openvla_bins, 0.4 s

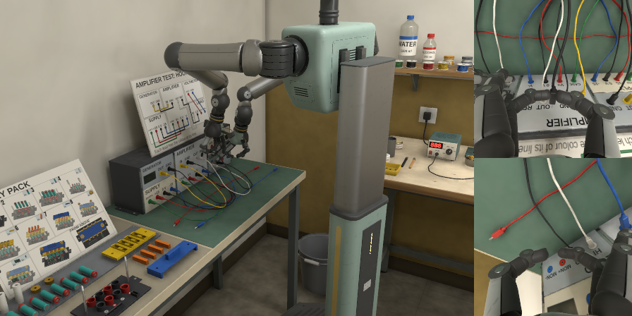R -10 -1 2059, -18 84 50, -91 6 -41, 13, tips 0 -16 129, 23 100 132, 0 15 130, -23 102 129. L -118 -23 1876, -22 88 42, -57 23 -79, 5, tips 0 13 128, 23 -77 145, 0 -10 131, -23 -76 146. Base. Camera 815, -3 -93 -36

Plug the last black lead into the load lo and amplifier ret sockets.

170 121 138 132 227 161 27 128 128 128 128 129 127 128 128 128 128 128 128 140 120 167 128 128 128 0 128 128 128 128 128 128 128 128 128 128 128 128 128 128 128
